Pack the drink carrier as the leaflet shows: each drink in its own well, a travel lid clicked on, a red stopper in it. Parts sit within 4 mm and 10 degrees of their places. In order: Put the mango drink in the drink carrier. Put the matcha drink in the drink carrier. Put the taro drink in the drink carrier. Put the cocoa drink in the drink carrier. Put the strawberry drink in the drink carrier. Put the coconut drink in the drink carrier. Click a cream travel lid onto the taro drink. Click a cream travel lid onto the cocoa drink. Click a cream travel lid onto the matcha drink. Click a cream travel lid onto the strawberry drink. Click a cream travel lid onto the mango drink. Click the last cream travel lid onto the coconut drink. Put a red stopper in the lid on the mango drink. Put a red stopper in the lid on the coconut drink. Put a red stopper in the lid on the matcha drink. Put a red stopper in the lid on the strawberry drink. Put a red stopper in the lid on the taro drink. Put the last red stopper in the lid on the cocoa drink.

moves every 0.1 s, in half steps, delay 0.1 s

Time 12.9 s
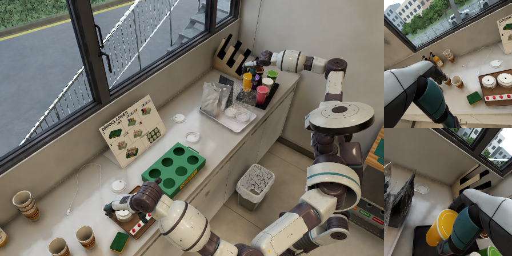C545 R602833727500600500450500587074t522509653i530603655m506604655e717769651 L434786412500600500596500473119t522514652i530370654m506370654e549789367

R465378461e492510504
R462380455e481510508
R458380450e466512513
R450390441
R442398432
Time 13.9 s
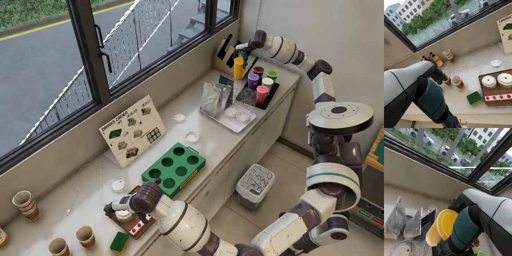C545 R573785692500600500450500587074t522509653i530603655m506603655e691778658 L433786412500600500596500473119t522514652i530370654m506370654e549789367

R416470397e399514510
R416476397
R416486397
R416490397
R418502398
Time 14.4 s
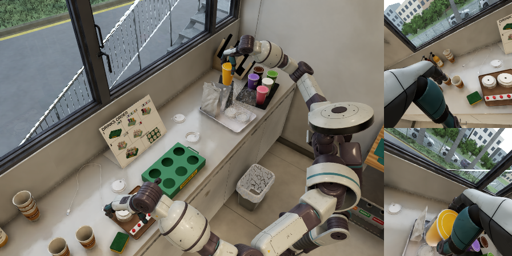C545 R551780665500600500450500587074t522509653i530603655m506603655e663782659 L433786412500600500596500473119t522514652i530370654m506370654e549789367

R419518400
R419528400e406510482
R421536401e419496482
R424542404e427486481
R426548408e431490480
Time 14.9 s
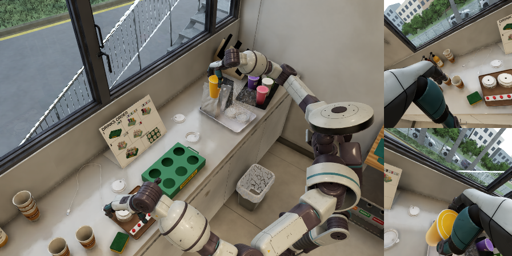C545 R529789638501600500450500587074t522509653i530603655m506603655e639783655 L433787412500600500596500473119t522514652i530370654m506370654e549789367

R426552408e429490475
R427556409e429492473
R427558409e422506466
R427556409e421498463
R427556409e422496459
